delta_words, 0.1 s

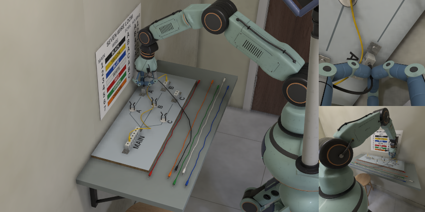R -50 1199 1718, -11 99 4, -94 -12 33, 3, tips 0 -10 131, 6 4 131, -7 7 132. Base. Camera 1254, 1 61 79, 100 -2 0

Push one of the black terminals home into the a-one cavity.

R left 1 down 6 tipaway 0 close 3t500510494i488493491m512491489 B500500500
